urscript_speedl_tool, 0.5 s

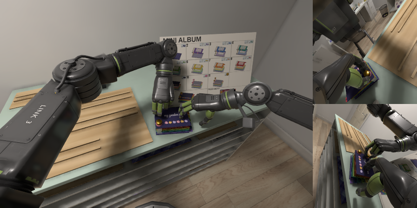R 137 419 328, -25 96 10, -92 -27 27, 68, tips 15 6 124, 23 88 125, 7 89 126, -10 40 66, -21 39 59. L 6 404 363, -1 100 -2, 9 2 100, 14, tips 14 -32 124, 23 -61 125, 6 -59 125, -10 -43 56, -22 -42 51. Base. Head 6 46. Camera 1269, 0 72 70, 100 0 0

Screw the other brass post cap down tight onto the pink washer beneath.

speedl(in_tool([0.000, 0.001, 0.000, 0.00, 0.00, 0.00]), a=5) # right
rq_move(116) # right
set_thumb([0.000, 0.000, 0.000]) # right
set_index([0.000, 0.000, 0.000]) # right
set_middle([0.000, 0.000, 0.000]) # right
set_ring([0.000, 0.000, 0.000]) # right
set_little([0.000, 0.000, 0.000]) # right
speedl(in_tool([0.002, 0.001, -0.002, -0.01, 0.01, -0.08]), a=5) # left
rq_move(255) # left
set_thumb([-0.005, 0.033, 0.012]) # left
set_index([0.003, -0.017, 0.006]) # left
set_middle([0.000, -0.014, 0.007]) # left
set_ring([0.000, 0.000, 0.000]) # left
set_little([0.000, 0.000, 0.000]) # left
set_base([0.000, 0.000, 0.000])
set_head([0.00, 0.00])
